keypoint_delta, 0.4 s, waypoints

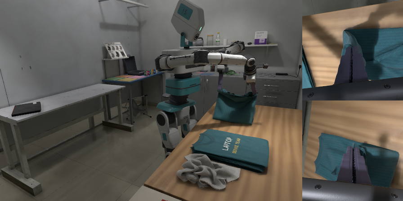R 689 336 1275, 40 85 33, -39 49 -78, 3. L 497 335 1404, -12 97 -21, 48 24 84, 2. Base. Camera 554, -1 28 96, 100 4 0

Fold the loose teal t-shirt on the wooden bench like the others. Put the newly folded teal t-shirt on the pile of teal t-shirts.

R485500480498502496502498504 L493500487497499498499501506 B500500526
